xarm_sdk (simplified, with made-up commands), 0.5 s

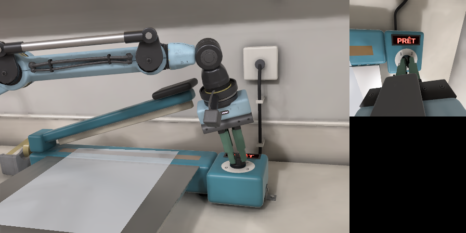R 596 206 102, 17 22 -96, 96 19 21, 11. Camera 718 -471 378, -33 90 -27, 94 32 -7
arm.set_servo_cartesian([596.2, 206.5, 102.3, 167.5, -10.3, 103.4])
arm.set_gripper_position(102)

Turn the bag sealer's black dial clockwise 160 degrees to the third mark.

arm.set_servo_cartesian([597.3, 208.5, 100.5, 179.5, -16.5, 54.4])
arm.set_gripper_position(82)
